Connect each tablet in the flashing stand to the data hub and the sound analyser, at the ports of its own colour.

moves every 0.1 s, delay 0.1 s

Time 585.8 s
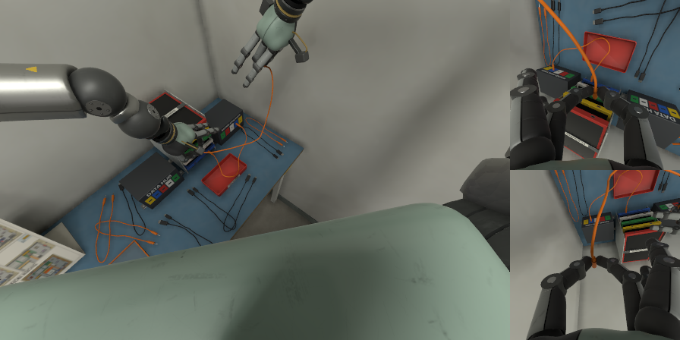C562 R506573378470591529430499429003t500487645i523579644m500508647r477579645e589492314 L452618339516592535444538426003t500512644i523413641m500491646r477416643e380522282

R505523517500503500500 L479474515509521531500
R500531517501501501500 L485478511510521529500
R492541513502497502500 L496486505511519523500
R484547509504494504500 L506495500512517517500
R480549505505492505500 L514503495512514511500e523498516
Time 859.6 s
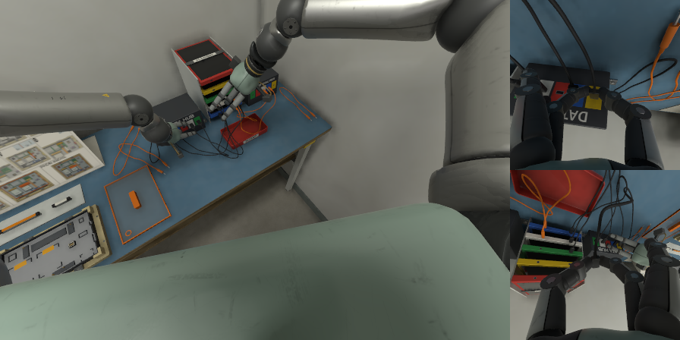C562 R480604379447583516459491409004t500489643i523577645m500511646r477587641e584527334 L416645369475582552416508447008t500513643i523413641m500487646r477422645e386540293

hold
hold
Rt500533479m500448449 L497499504
L495499506
L495499507
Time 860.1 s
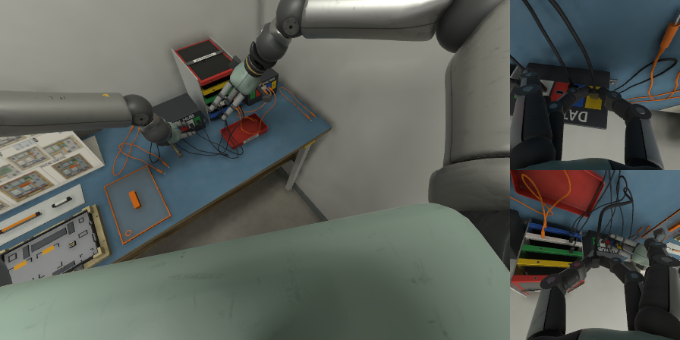C562 R480604379447583516459491409004t500489643i523577645m500511646r477587641e584527334 L416645369475582552416508447008t500513643i523413641m500487646r477422645e386540293

L494499508
L494499509
L493499510
L493498510
L492498510
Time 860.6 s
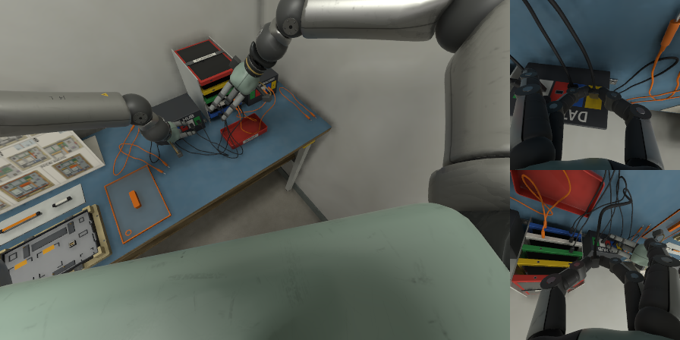C562 R479604379447583516460491409005t500488643i523577645m500511646r477587641e583527334 L415645370476582552415508447008t500513642i523413641m500487646r477422645e386541294

hold
hold
L494498508
L495498507
L493497508
L492498509
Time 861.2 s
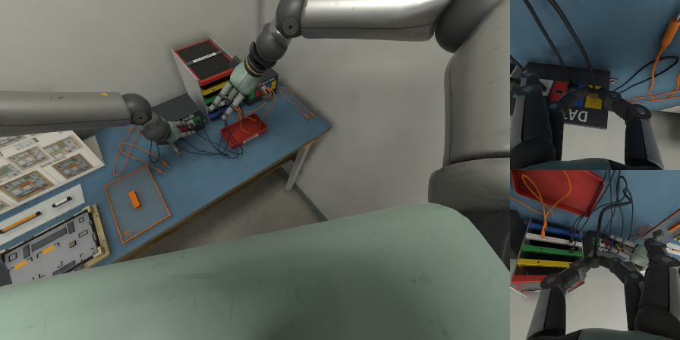C562 R479604379447583516460491409005t500488643i523577645m500511646r477587641e583527334 L415645370476582551416508447008t500512642i523413641m500487646r477422645e386541293

L491499510
L491500510
L491500511
L492500512
L492499513
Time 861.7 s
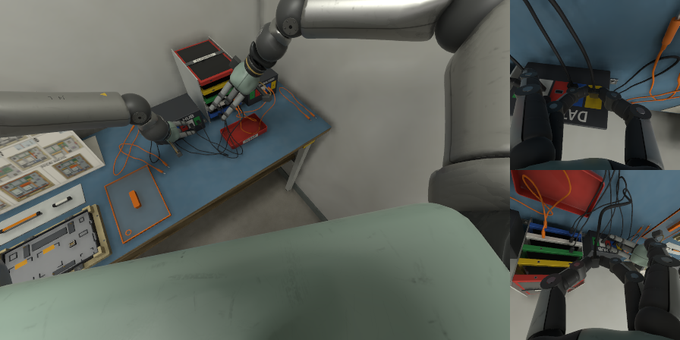C562 R479603379446583516460491409005t500488643i523577645m500511646r477587641e583527335 L414645371476582552415508447008t500512642i523413641m500487646r477422645e385541294

L493497511
L492498511
Rm500448448
hold
L492498511
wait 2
L496498506
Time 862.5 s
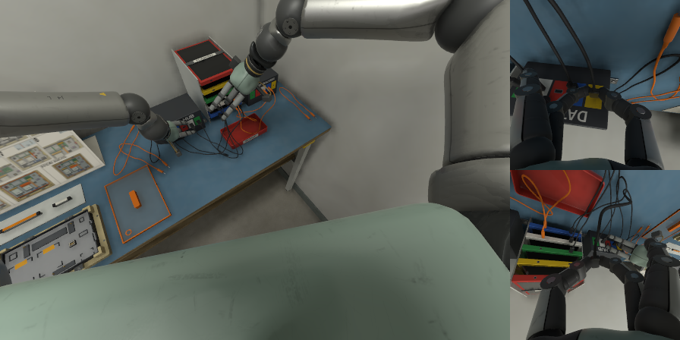C562 R479604379447583516460491409005t500488643i523577645m500511646r477587641e583527335 L414645371477582552415508448008t500513642i523413641m500487646r477422645e385541294

L499499502t500466478i500498499m500551456
L499499502t500474485i500496497m500543470r500495498
L499499502t500491497i500489492m500519491r500489495
L499499502t500504502i500491494m500499500r500484490
Lt500506502i500492494m500496500r500486491
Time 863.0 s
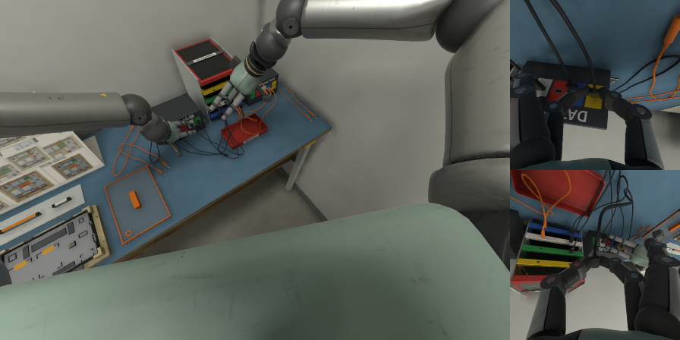C562 R480604379447583516459491409005t500488643i523577645m500511646r477587641e584527334 L415645370475582552416509447010t500514643i523407637m500487646r477414642e386541293

Lt500506502i500492493m500495501r500488491
L500498501i500492493m500495501r500490492
L502493497t500502501i500496496m500494502r500493494
L504485494t500500501
L507476491t500499500m500498501
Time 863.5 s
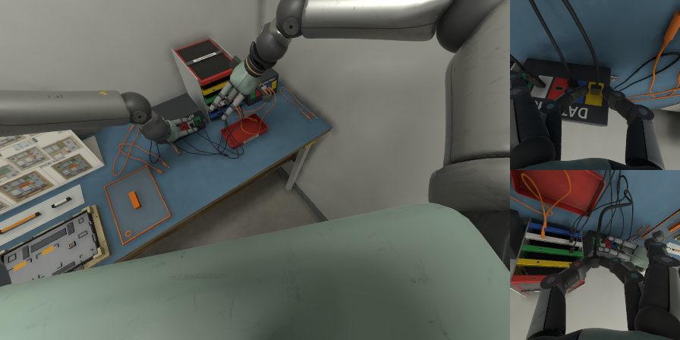C562 R480604378447583516459491409005t500488643i523577645m500511646r477587641e584527333 L415643370475581552416508446020t500520645i523399631m500482647r477399630e386540292

L508469488499500499500i500498498m500501500e499483498
L508465486e498478495
R500498500 L507463485499501500500m500502499
R499498502500502500500 L505463485500503500500
R498498503500504500500 L502462484500505500500
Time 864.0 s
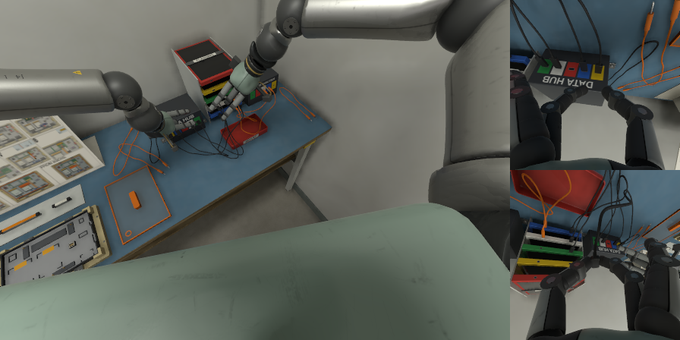C562 R479604379447583516459491409005t500488643i523577645m500511646r477587641e584527333 L419625363476582552415509448019t500519645i523401632m500482647r477398629e384531289

R495495505500507500500 L495460482500510501500
R493493508500509499500 L490456480500514501500e474483461
R492491510501511499500 L485454478501516501500e471485451
R491491511501512500500 L482453477502518502500
R491491512500513500500 L481453477502519503500
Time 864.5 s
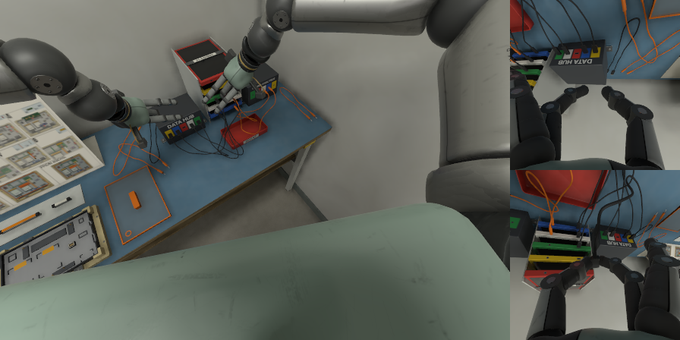C562 R476601384451583524445492417005t500488643i523577645m500511646r477587641e579525334 L415602353488581557405508469019t500519645i523401632m500483646r477398629e372521269

R491492513500513500500 L482453478503519503500
R491494514501513501500 L483454479504519503500
R492498514501512501500 L483455479504518503500
R492506513501510501500e481502503 L485461481503516503500
R492516513501509501500 L489468484503513503500
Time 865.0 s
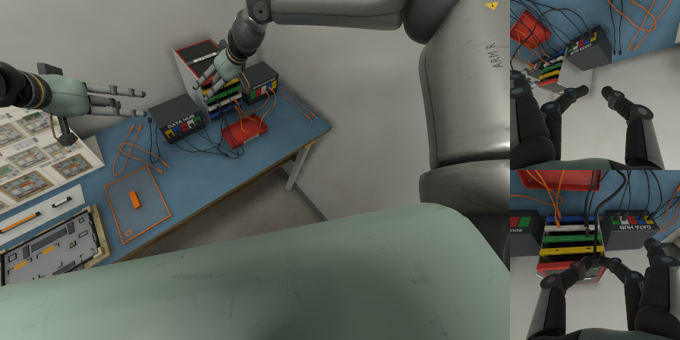C562 R471599392457583535427491432005t500488643i523577645m500511646r477587641e570525336 L405577342505577564400503504019t500519645i523401632m500483646r477398629e360526238

R493523512501506501500 L493478490502508502500
R495528510501504501500 L497486494501505501500
R496529508 L499492497
R497527506500501500500 L500496498501501500500
R498521503
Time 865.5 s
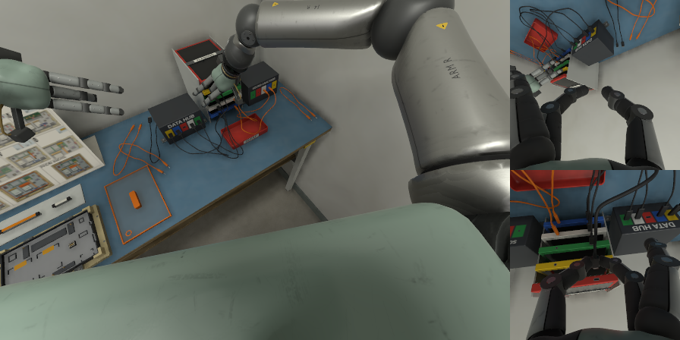C562 R467613398459582540422491439005t500488643i523577645m500511646r477587641e562532338 L402569338511575565401501516019t500519645i523401632m500483646r477398629e359531229

R499514501m500448447
R501506501
hold
hold
hold
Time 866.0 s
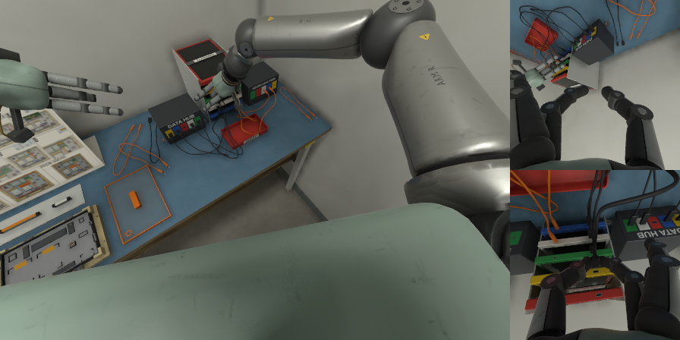C562 R466619399460582540421491439005t500488643i523577645m500511646r477587641e560537338 L402569337512575565401501517019t500519645i523401632m500483646r477398629e358531228

hold
hold
L502499499
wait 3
R500498501
R498497503
R497496503500499500500
R498497503
